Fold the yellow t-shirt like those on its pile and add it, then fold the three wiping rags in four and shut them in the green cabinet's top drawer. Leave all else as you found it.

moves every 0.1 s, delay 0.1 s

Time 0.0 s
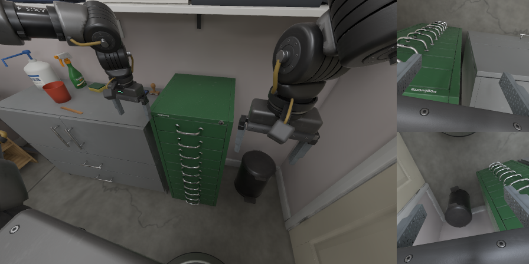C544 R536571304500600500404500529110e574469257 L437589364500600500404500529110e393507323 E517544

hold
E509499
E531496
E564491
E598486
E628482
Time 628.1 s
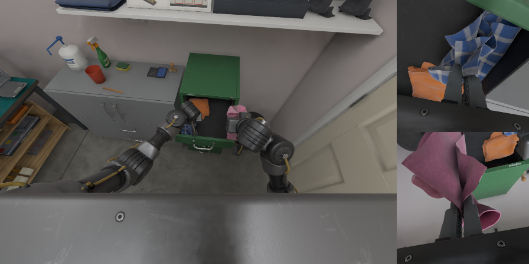C560 R537627338502569572400497506005e569640258 L489683370500594534400501497005e443627289 E500560

R500500500 L513513498500505501500
L512512499501505502500
L513512498500505502500
L513512498500505502500
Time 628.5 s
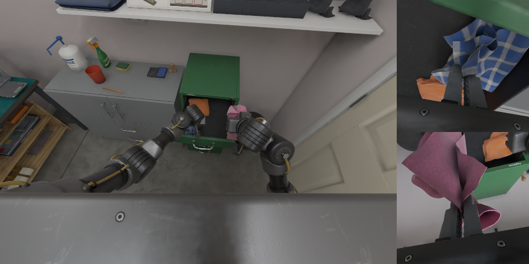C560 R537627339502569572400497506005e569640257 L494688369500594534400499503005e445625291 E500560

L514513498500505501500
L514514498500504501500
L513513498500504501500
L509508499
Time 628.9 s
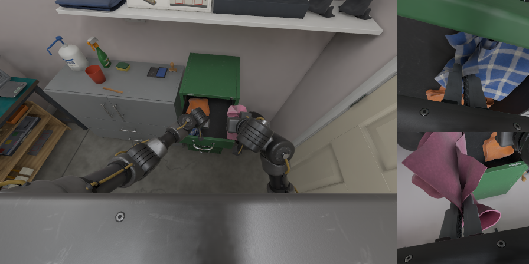C560 R537627339502569572400497506005e569640258 L499693369500594534400497509005e449623293 E500560

hold
L500501500
hold
hold
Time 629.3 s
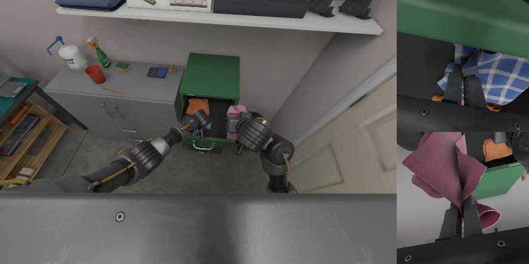C560 R537627339502569572400497506005e569640257 L501695369500594534401496512005e452622293 E500560

hold
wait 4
L502500500500500499533
L504500500500500498500
L506500499500500497500
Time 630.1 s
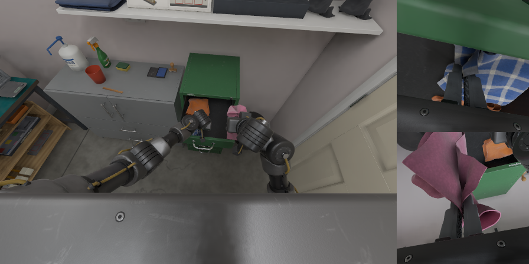C560 R537627339502569572400497506005e569640257 L501695369501594534401497512005e452622293 E500560

L506500499500501497500
L506500499500501497500
L506500499500501497500
L505500499
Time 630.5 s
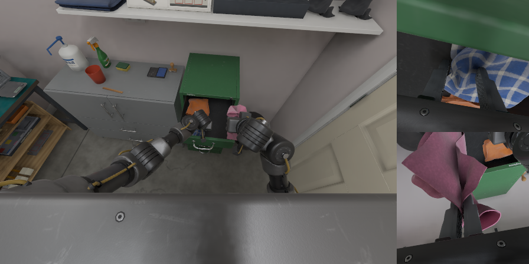C560 R537627339502569572400497506005e569640257 L503695368505594534401501512038e452623293 E500560

L505499499499500498500
L507498499499500497500
L509497499499501496500e500499501
L511497499500501495500e500500501
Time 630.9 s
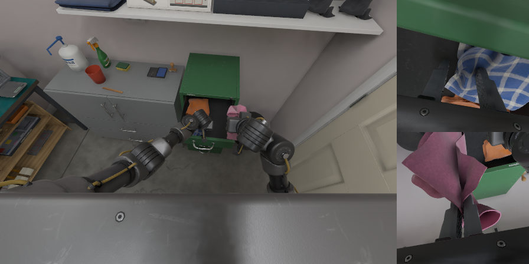C560 R537627339502569572400497506005e569640257 L506695368509594533401505513038e453622292 E500560

L511496499500501495500e501500500
L510494499500501495500
L507491498499501496500
L505489499
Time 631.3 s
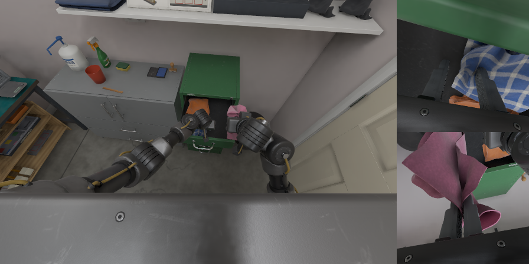C560 R537627339502569572400497506005e569640257 L510693368515593533402510514038e453622292 E500560

L504488499500500498500
L500485498500500498500
L493482497
L488479497500500499500
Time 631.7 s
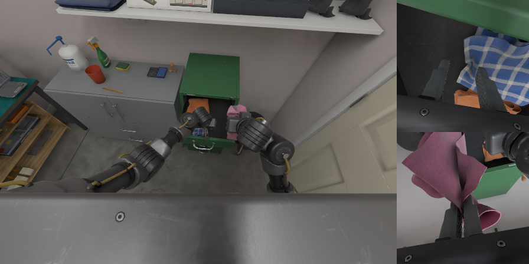C560 R537627339502570572400497506005e569640257 L510688367517593533402513514038e453624291 E500560

L487479497
L487479498500500499500
L486480498
R500500500 L479480497
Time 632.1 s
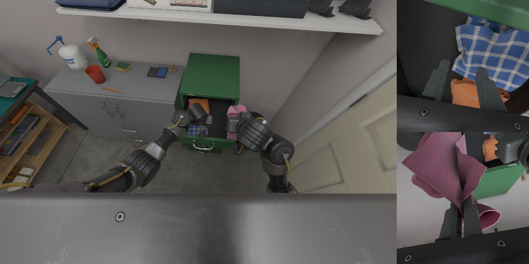C560 R537627339502569572400497506005e569640258 L506680366518593533402514514038e449627288 E500560

L470482495500500499500
L463483494
L460483494499499499500
L461482494
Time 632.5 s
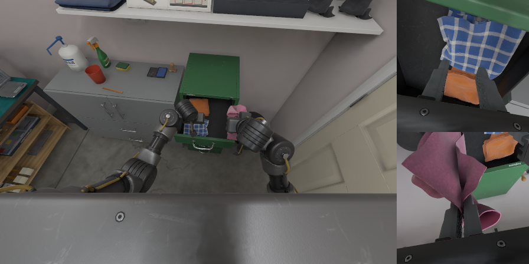C560 R537627339502569572400497506005e569640258 L494673364519592533402515514038e446631282 E500560

L464483495
L477489496500499501500
hold
L499499500
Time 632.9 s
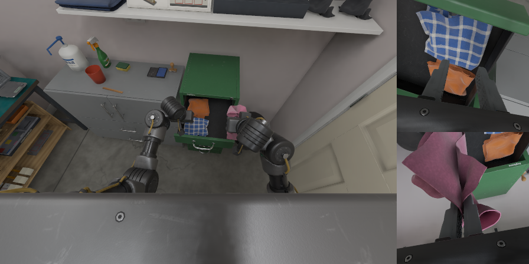C560 R537627339502569572400497506005e569640258 L483668362519593532402515513038e448633276 E500560

L500500501500500500500
hold
L500500500
hold
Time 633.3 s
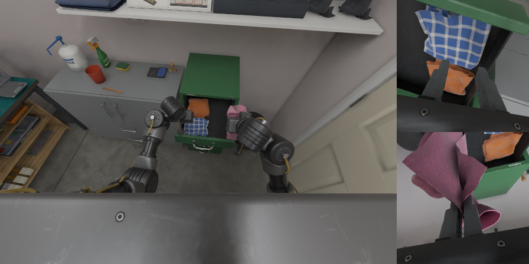C560 R537627339502570572400497506005e569640257 L483668362519593532402515513038e448633276 E500560

hold
R499500501 L499499500
R494503510499501500500 L492498502501500501500
R488506520498501501500 L483495503502500501500
R483507527497501501500 L475494504503499501500
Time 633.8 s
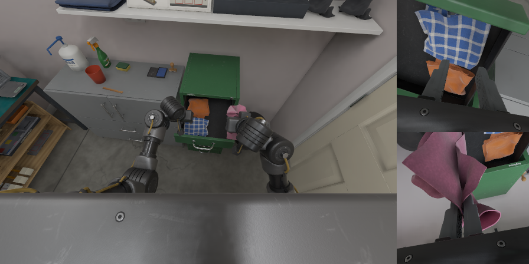C560 R536627340503570572400497506005e569640259 L482668363519593533402515513038e448633276 E500560

R481508528496501502500 L473494505504499501500
R482507528497502502500 L475494504504499502500
R482507527497502502500 L475493504504500502500
R483507527497501501500 L476493504503500502500
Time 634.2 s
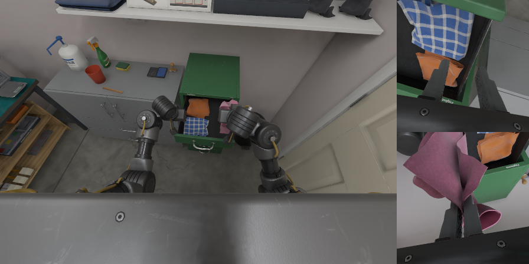C560 R530630350502573568400495508005e565637269 L473665364517591537402513513038e445634274 E500560

R483509527496501502500 L476493505503499502500
R484516525494501502500 L478495504503499502500
R485523522491501502500 L479496504503499502500
R485528519490500502500 L479496503503499501500
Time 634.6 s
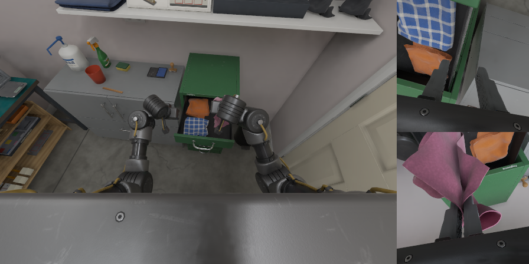C560 R523635361502577563401494511005e562632280 L463663366514590541401509513038e442635273 E500560

R485529518489501502500 L479496504503499501500
R486530518489501502500 L480496503503500502500
R486530518489501502500 L481497504503500502500
R487529519489501502500 L481497504503500502500
